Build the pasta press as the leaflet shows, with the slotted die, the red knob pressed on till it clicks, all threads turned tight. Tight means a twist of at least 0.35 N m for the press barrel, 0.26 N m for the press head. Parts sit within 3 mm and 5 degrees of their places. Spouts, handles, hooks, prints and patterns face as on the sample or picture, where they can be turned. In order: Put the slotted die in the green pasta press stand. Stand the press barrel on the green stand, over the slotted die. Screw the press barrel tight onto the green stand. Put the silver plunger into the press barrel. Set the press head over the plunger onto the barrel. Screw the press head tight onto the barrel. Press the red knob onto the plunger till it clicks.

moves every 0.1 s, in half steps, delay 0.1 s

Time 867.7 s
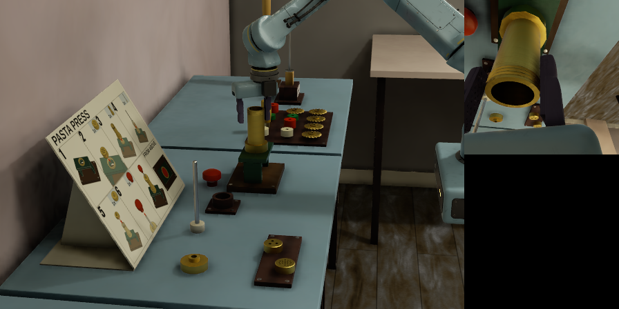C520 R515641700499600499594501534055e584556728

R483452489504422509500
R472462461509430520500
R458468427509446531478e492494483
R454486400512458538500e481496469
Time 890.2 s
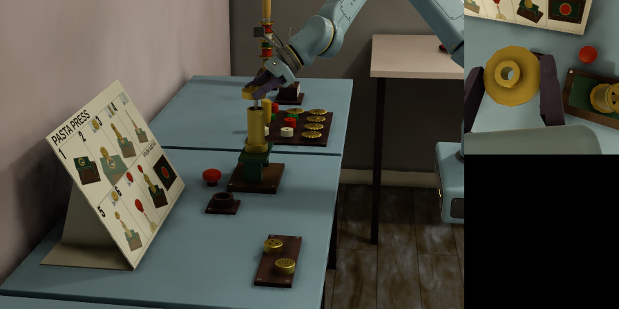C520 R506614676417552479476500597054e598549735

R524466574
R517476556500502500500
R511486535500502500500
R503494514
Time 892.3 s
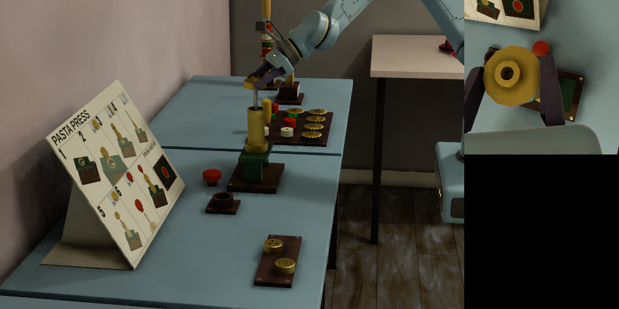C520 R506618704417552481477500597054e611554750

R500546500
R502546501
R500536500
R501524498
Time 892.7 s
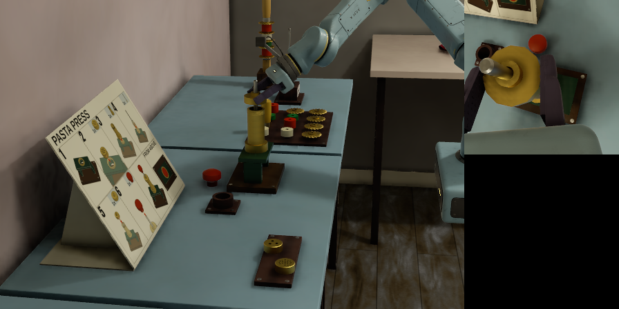C520 R506628704417552481478500597054e608564756

R501514498
R501506498
hold
hold
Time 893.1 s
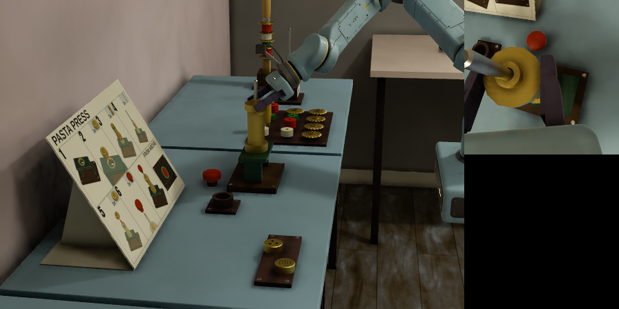C520 R506631704417552481478500597054e606568758

R504504500500512500500
R508504503500526500500
R510504504498542499500e475474465
R514502504498554499500e461458442
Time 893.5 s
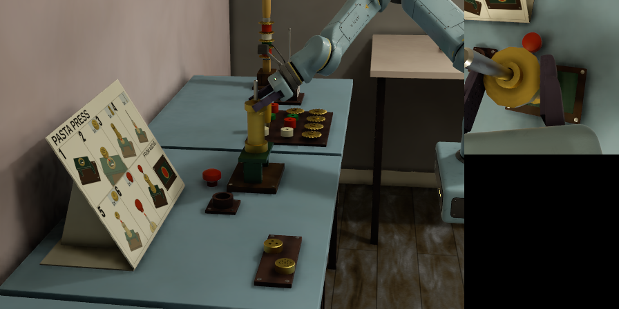C520 R507631705415552492491501600054e605567757

R515502502501562498500e450458429
R516502501501562498500
R517502499500564500500
R517502496500564500500
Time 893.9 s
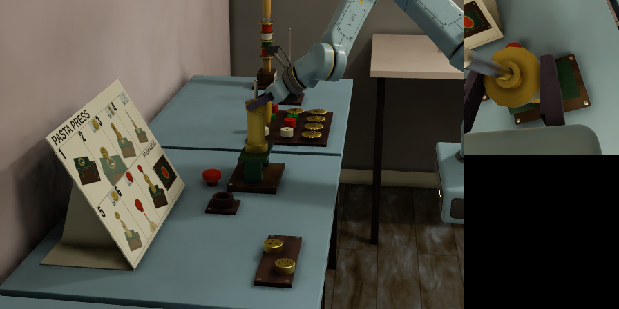C520 R510632705420553530536502593054e595559743

R515502495500562500500e446474402
R514502492500562500500e449484404
R515502491500564500500e453490405
R514502490500562500500e459496411
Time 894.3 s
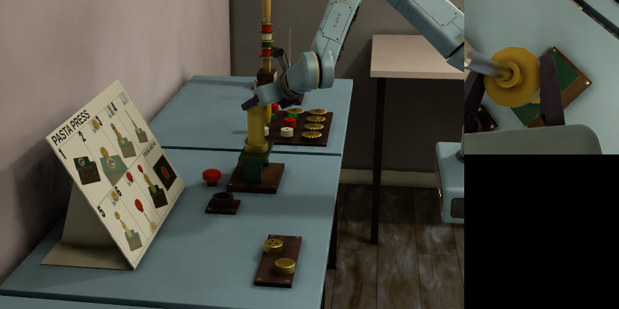C520 R513632704443553563575502566054e583553723

R508502491498546499500e472494424
R507502493501532498510e486484428
R503502495500516500500e496486450
hold
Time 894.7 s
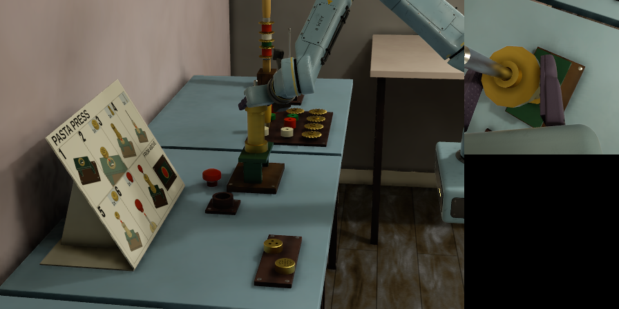C520 R515633702466553578592501540063e577551705

hold
hold
R501496503500488500500
R501494506500474500500
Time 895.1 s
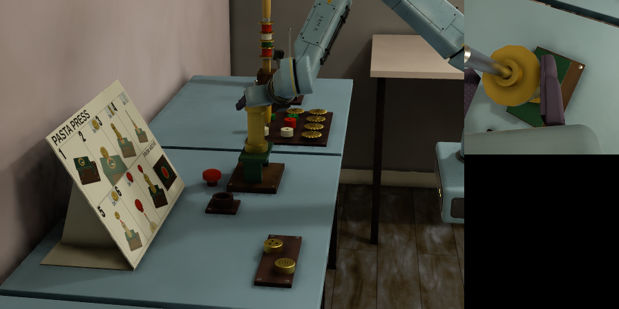C520 R515633702465554577591501540065e577550703

R498490511500454500500e538484557
R495490511498440499500e551486581
R495490511492442490500e560488589
R494490506486450482500e561490583
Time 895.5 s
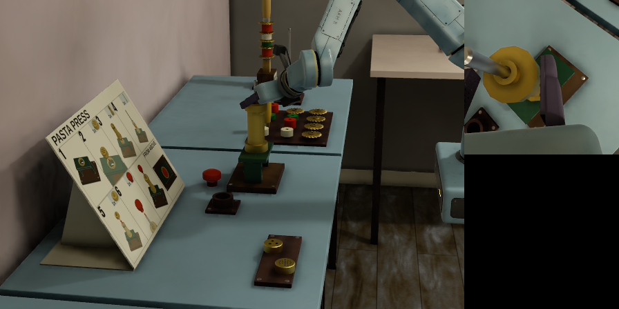C520 R515631704441555559572501570065e585547714

R493492503479460473500e555494570
R493494503479470466500e544498554
R493496500478472463500e530512554
R491496499482468465500e514542575
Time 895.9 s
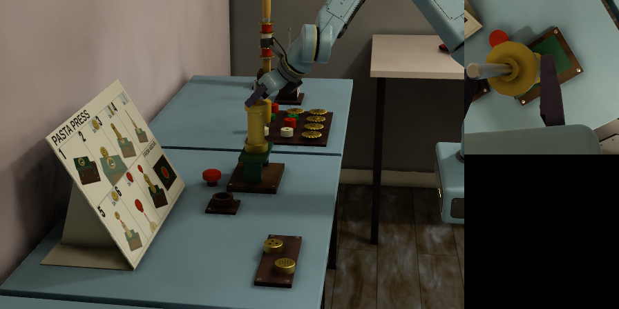C520 R513629705442574534549499587065e596546728

R490498501483464466500e500572590
R488502497487458464500e486594586
R486504496491448461500e467616576
R484504495495438459500e455614550
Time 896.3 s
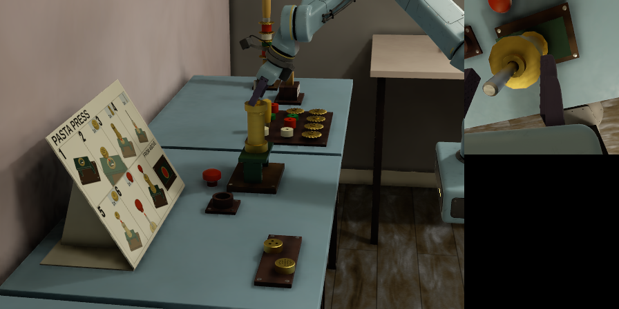C520 R511628705457590510522500598065e597559745

R483504494502426459500e447588514
R484504488507416462500e442556483
R486504484510408469500e443542471
R489502484513402475467e446538466
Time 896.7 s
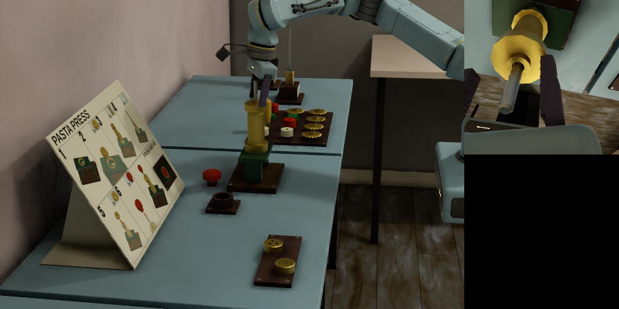C520 R508629703485599495465499594065e586579750

R492502483513396482500e452538468
R494502482512392489500e462536474
R495500485509392496500e472544487
R498500485504390500500e475550494
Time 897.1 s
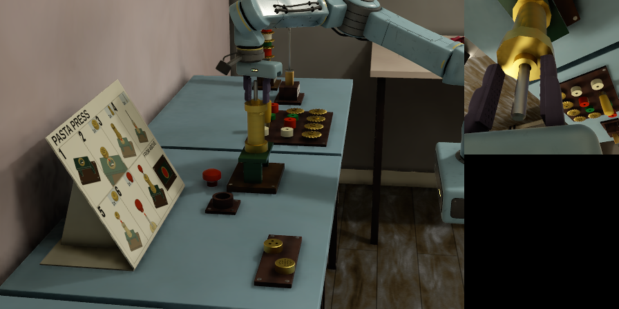C520 R506629700499600498409500541032e576587745

R500502486502390501500e479554496
R501500487500388500500e479548492
R504500486501390498500e484548492
R507500488502392501500e484548492
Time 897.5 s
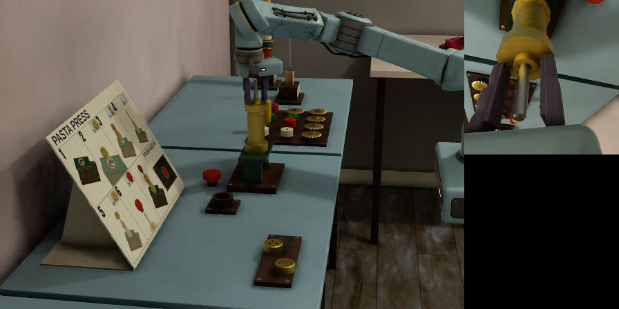C520 R506629697499600499409499459032e571599744

R509502489502390501500e487548494
R511500493500390500500e488544493
R513500494500388500500e492540495
R514502497500390500500e493534496
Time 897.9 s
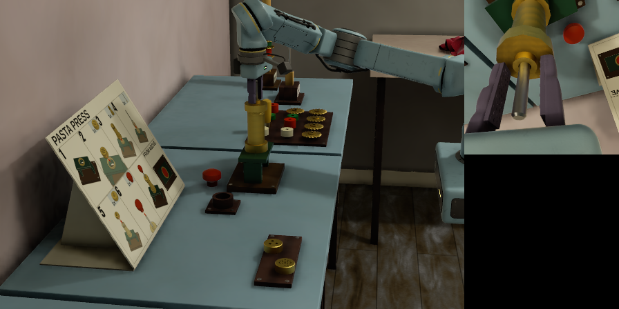C520 R509630695499600499469499405032e568609742

R512502503500400500500e499518502
R510504506500412500500e505506508
R506502509502436501500e506496509
R503502507502462501468e508490510
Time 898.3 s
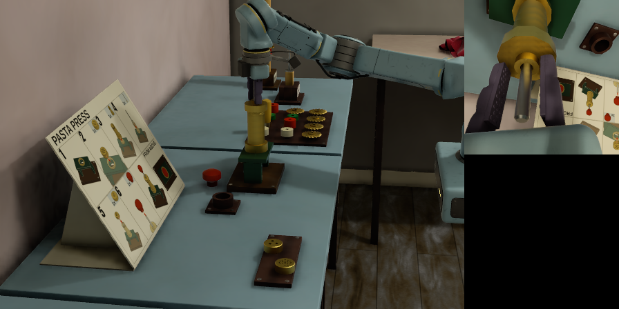C520 R511630696499600499539499408032e568614743

R501502503500482500500
hold
hold
hold
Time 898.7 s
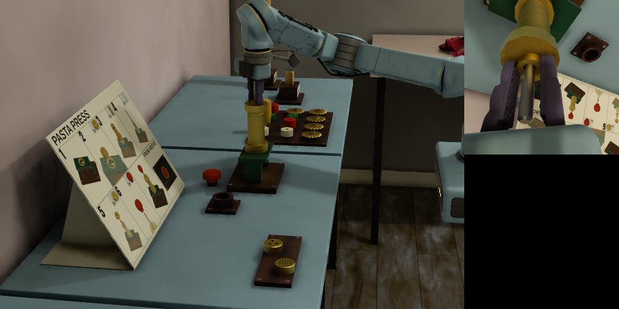C520 R511630697499600499550500413021e569613744

R498502499500518500500
R497502498500542500500
R494502499500572500500
R491502499500600500500
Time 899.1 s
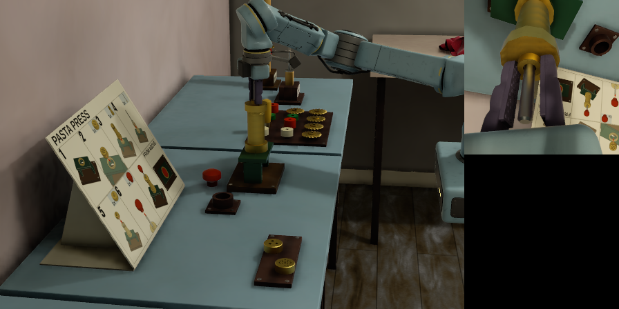C520 R511630696499600499530500405021e570611744

R490502501500614500500e509446501
R489502503499620497500e510448499
R492502505499618497500e513446499
R493502507500618500500e514442497
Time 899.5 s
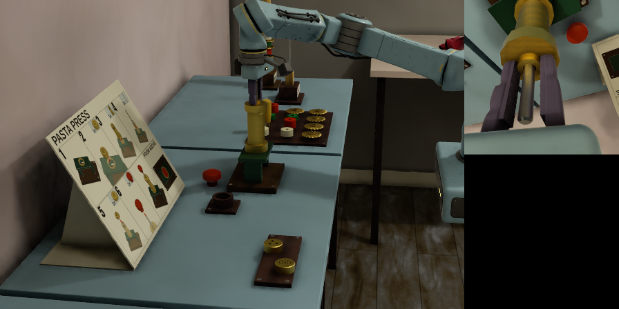C520 R508630696499600499448499415021e572600744

R495502508500618500500e515442495
R496502510500616500500e516442493
R499502509500616500500e517442492
R501502510501618498500e517440487
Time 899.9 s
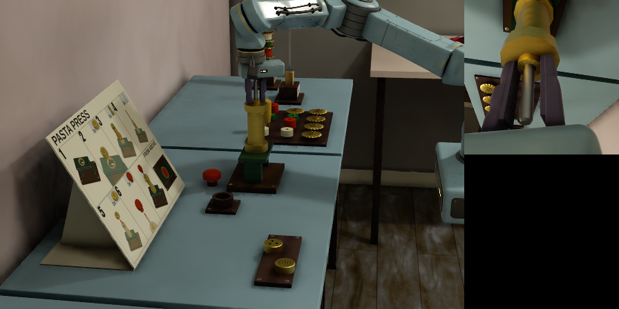C520 R507630698499600499401498487021e575587744

R504502509500618500500e517442485
R505502508500620500500e518442483
R507502507498618499500e518442478
R508502505500616500500e518444476
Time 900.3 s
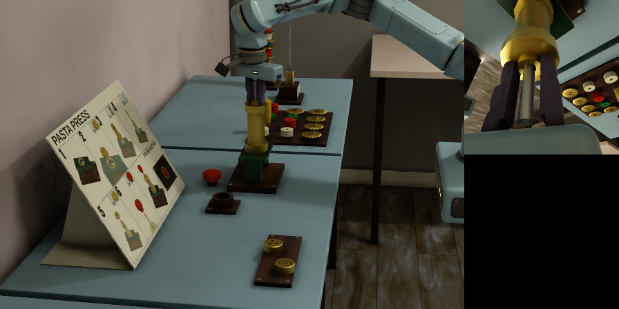C520 R508630700499600500427499569021e579575740

R510502504500618500500e516446470
R509502501500618500500e517444466
R510502499500618500500e514448462
R509502496500616500500e512452458
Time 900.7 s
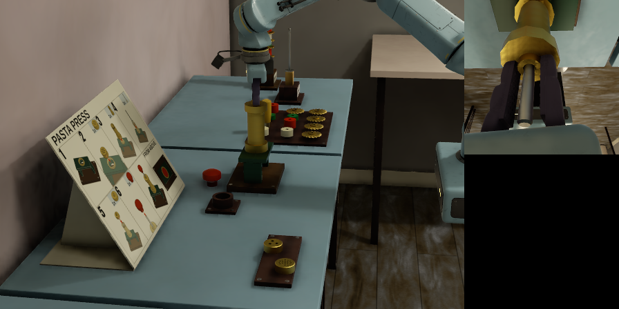C520 R510631701499600499507501600021e583562734

R509502494500616500500e510454454
R507502493500616500500e506458452
R505502492500612500500e504466455
R504502490501604498500e502480471
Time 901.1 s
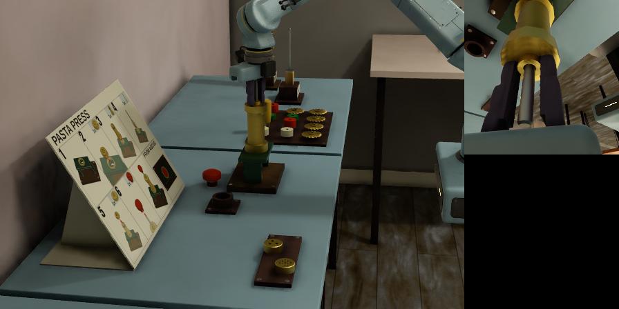C520 R512631700499600499582501558021e585552725

R501502491501598498500e499494487
R501502491500596500500e497500493
R498502492500594500500e498502496
R497502493500578500500
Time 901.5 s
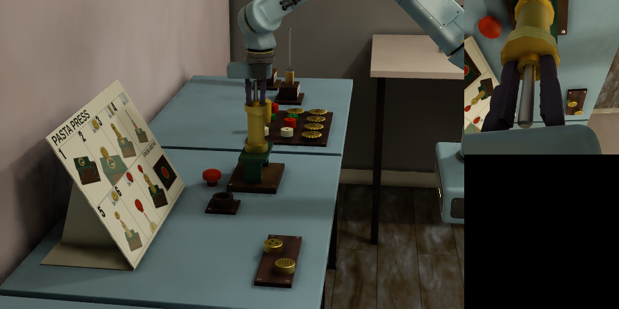C520 R512631698499600499599501487021e586549720

R499502494500558500500
R499500497501530498500
R500500500501510498500
R500500500
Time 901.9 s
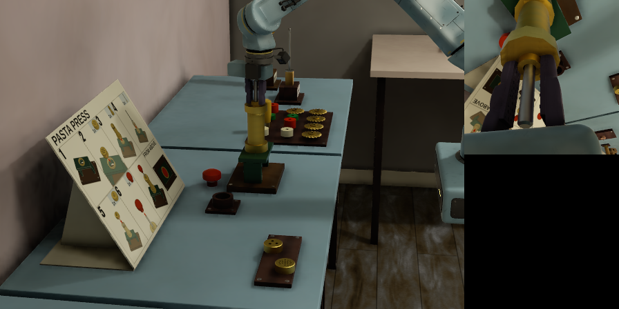C520 R512631697499600500588501453021e585549719

hold
R500500500500500500510
hold
hold
hold
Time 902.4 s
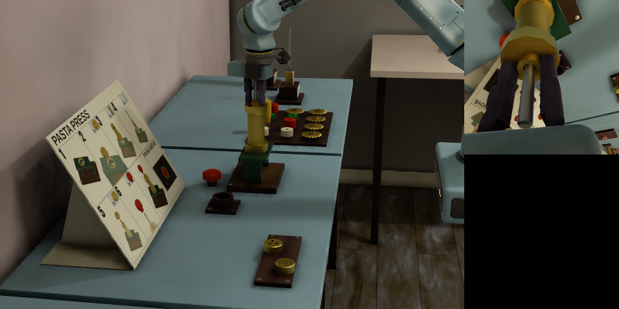C520 R512631697499600500588501452029e585549719

R500500500500496500500
R503500502500478500500e501506517
R507498504500454500500
R507498507500424500500
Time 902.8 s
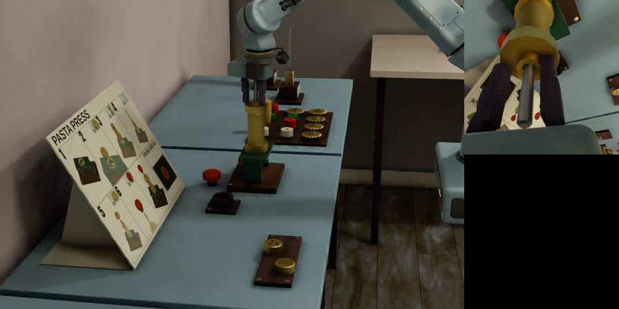C520 R512631697499600500591501458031e585550720

R504498509500400500500e502530546
R499498513500390500500e497542554
R496500514500388500500e493548552
R493500512500386500500e490550546
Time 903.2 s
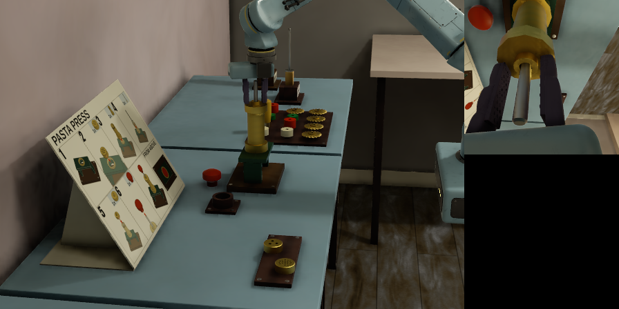C520 R513630699499600500597501526031e586556730

R491502511498386499500e487556544
R487502509501386498500e484558537
R487500506500386500500e481560531
R486500500500386500500e480562525
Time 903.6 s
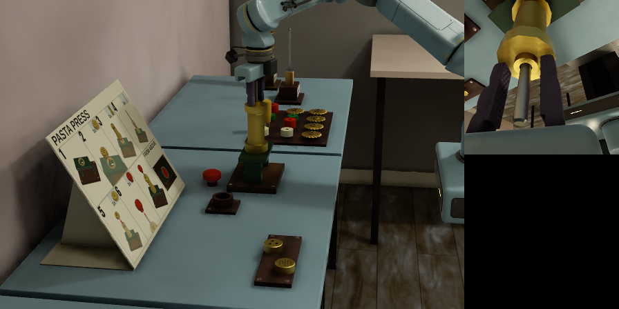C520 R511630702499600500544501590031e583567739

R486502500500386500500e476562520
R486502496501388498500e475560513
R488500493501386498500e475558506
R487502490500386500500e475562503
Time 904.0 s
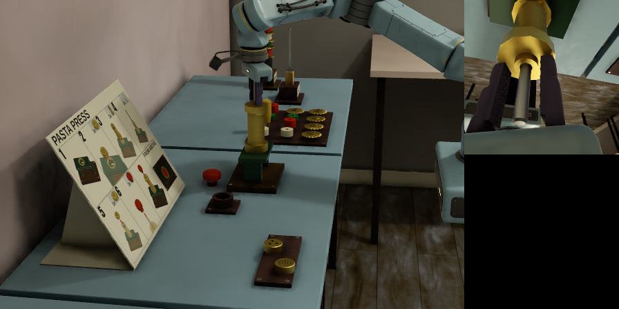C520 R508630702499600500460500592031e579581744

R490500489500386500500e476562501
R494502487501386498500e477554495
R496500483501386498500e478550491
R498500485500388500500e479552492
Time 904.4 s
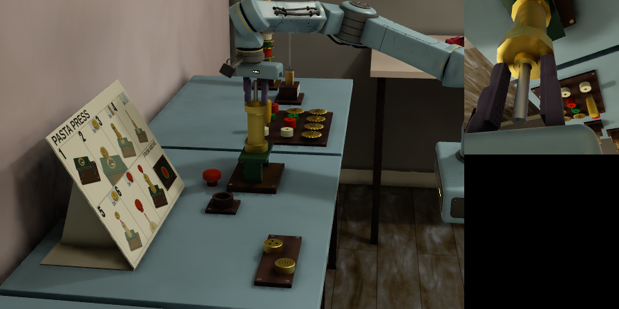C520 R506630700499600499404499529031e574594745

R503500488500386500500e481554493
R506502487500388500500e485550493
R508502486500388500500e486544492
R510502492501398498500e497520498
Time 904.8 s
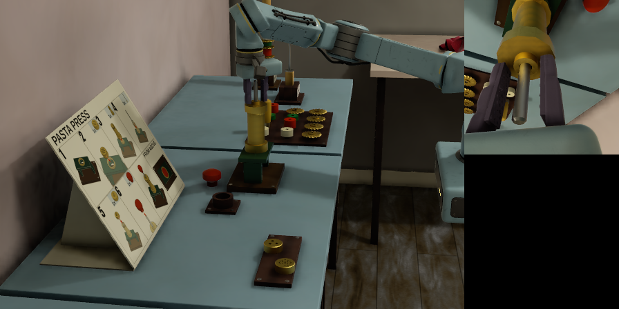C520 R507630697499600499415499447031e569605743

R511502497501412498500e506496506
R509502501500436500500e510490511
R507504504500464500469e510492511
R503502502500484500500e506496506
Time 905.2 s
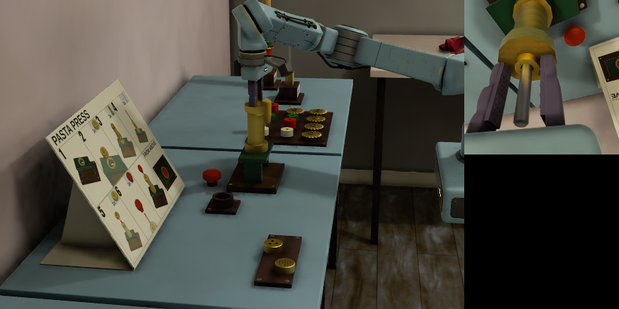C520 R509631696500600499465499406031e570607743

hold
hold
hold
hold
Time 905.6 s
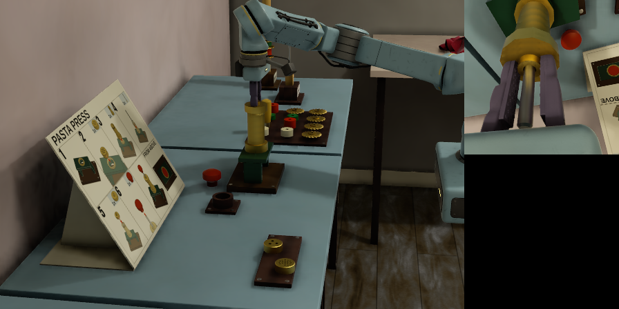C520 R509631696499600499472499404021e570606744

R500500500500504500500
R497500501500522500500e504476500
R496500502500548500500
R493500503500578500500e509458501
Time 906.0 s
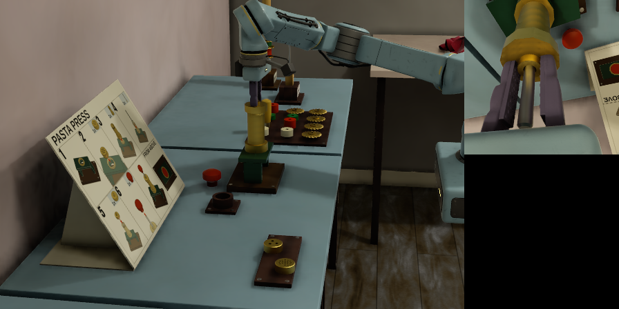C520 R509631696499600499466499406021e571605744

R494500506500604500500e510452499
R495500508500614500500e514446500
R496500510500616500500e515442498
R498500511501616498500e516442493
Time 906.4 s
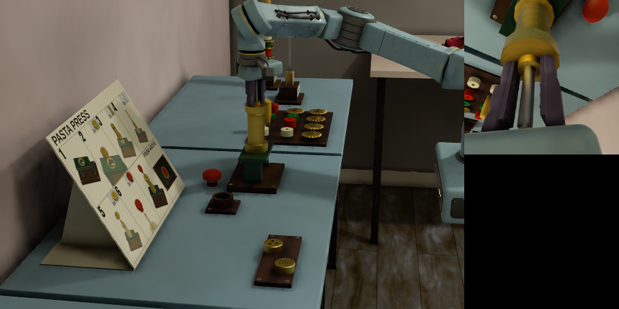C520 R508631697499600499413498451021e573594744

R500500512501618498500e519442493
R503500511500616500500e518442490
R504500509500616500500e518438486
R506500509500614500500e519438481
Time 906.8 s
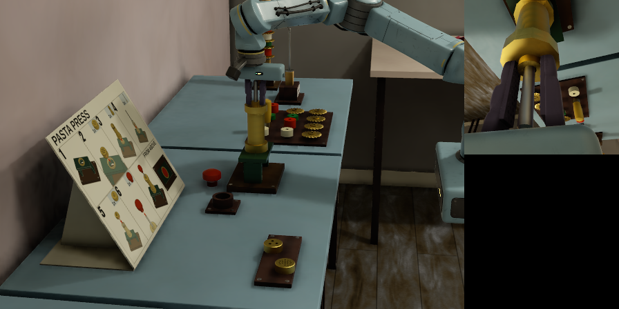C520 R507631699499600499407499536021e577582743

R507500507500614500500e520440479
R511500505500616500500e518444476
R512500503500616500500e518442471
R512500500500616500500e517444466
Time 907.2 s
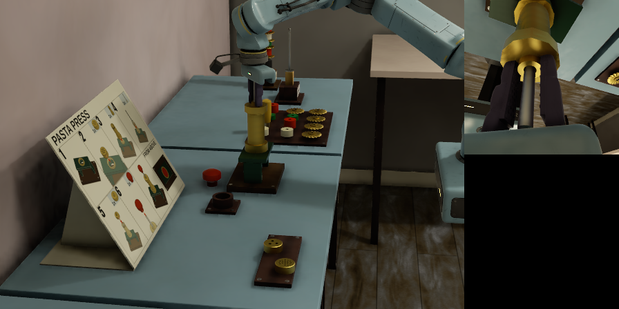C520 R509631701499600500467500595021e581569738

R511500497500614500500e514448462
R510500495500616500500e512450458
R510500492500616500500e510452454
R508500491500616500500e507456450
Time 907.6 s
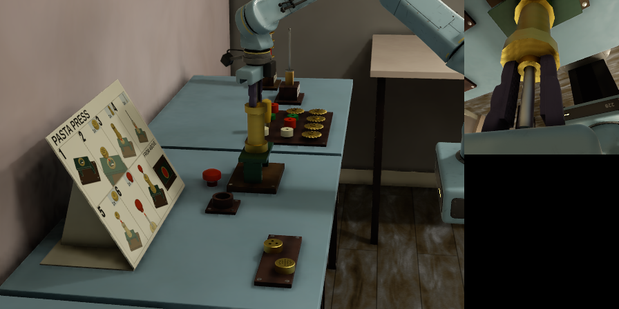C520 R511632700499600500552501585021e584558730

R506500490500614500500e506462449
R505500489500608500500e503474462
R502500489500602500500e498488480
R499500490500586500500e497498493
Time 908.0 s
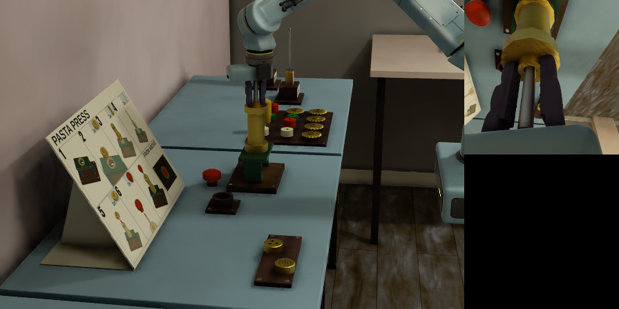C520 R512632699499600500599501516021e585550721

R498500492500566500500e498500496
R499500494500542500500
R500500496500518500500
hold
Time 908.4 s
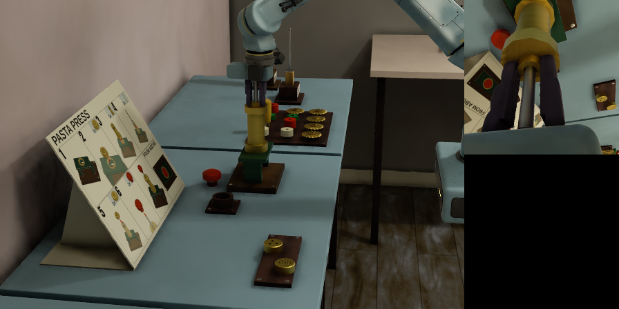C520 R512632697499600500594501466021e585549719

hold
R499498497500498500510
hold
hold
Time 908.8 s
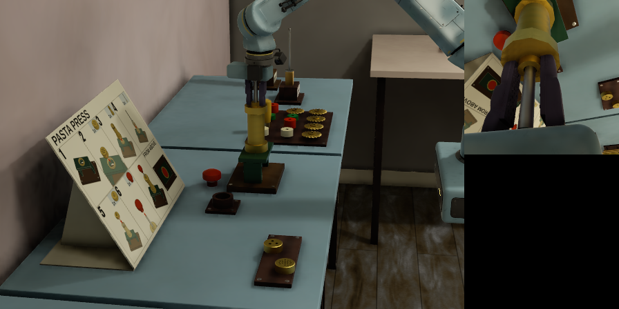C520 R512632697499600500593501464021e585549719

hold
R502500501500494500500
R503498502500478500500e503508518
R506498506500454500500
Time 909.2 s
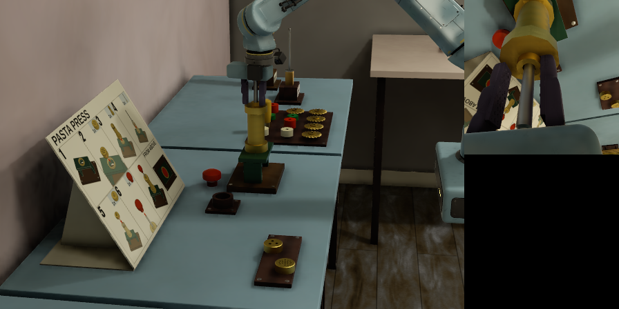C520 R512632697499600500594501466031e585549719

R505498510500424500500
R503498511500400500500e499530547
R497500512501390498500e495542553
R494500513499390497500e493546550
